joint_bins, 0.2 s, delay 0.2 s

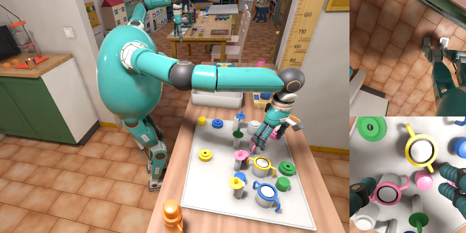R joints 68 88 -59 53 -82 89 -34, 439 -656 978, 1 0 -100, -96 -27 -1, 73, tips 0 -46 145, 12 44 147, -12 44 146. L joints 95 101 -63 125 -65 96 -42, 329 330 1099, 0 -1 -100, 0 -100 1, 126, tips 0 75 145, 12 -74 147, -12 -74 147. Torso joints 475. Base. Camera 44 -1068 1475, 12 79 -61, 98 -20 -6

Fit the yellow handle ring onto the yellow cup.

119 124 127 124 131 119 109 147 128 128 128 128 128 128 128 128 128 128 128 128 128 128 128 128 255 128 128 128 128 128 128 128 128 128 128 128 128 128
